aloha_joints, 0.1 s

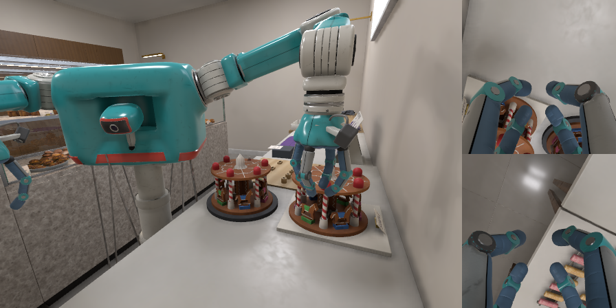R joints 81 29 -61 88 84 -101 27, 464 -62 1058, 0 -1 -100, 69 73 -1, 40, tips 0 -27 123, 27 0 123, 0 26 123, -27 0 123. L joints 98 95 -107 104 -74 73 -22, 406 478 1057, -1 -1 -100, 72 -70 0, 26, tips 0 19 123, 20 0 123, 0 -20 123, -19 0 123. Torso joints 516. Base. Camera 780 352 1224, -96 -6 -27, -5 100 -5
[1.716, 1.655, -1.874, 1.812, -1.291, 1.281, -0.384, 0.20, 0.000, 0.019, 0.123, 0.020, 0.000, 0.123, 0.000, -0.020, 0.123, -0.019, 0.000, 0.123, 1.417, 0.499, -1.068, 1.537, 1.462, -1.756, 0.470, 0.32, 0.000, -0.027, 0.123, 0.027, 0.000, 0.123, 0.000, 0.026, 0.123, -0.027, 0.000, 0.123, 0.516, 0.000, 0.000, 0.000]

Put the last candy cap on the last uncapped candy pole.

[1.720, 1.669, -1.873, 1.829, -1.296, 1.280, -0.375, 0.20, 0.000, 0.019, 0.123, 0.020, 0.000, 0.123, 0.000, -0.020, 0.123, -0.020, 0.000, 0.122, 1.418, 0.502, -1.066, 1.554, 1.463, -1.760, 0.484, 0.32, 0.000, -0.027, 0.123, 0.028, 0.000, 0.123, 0.000, 0.026, 0.123, -0.027, 0.000, 0.124, 0.516, -0.010, -0.005, 0.068]
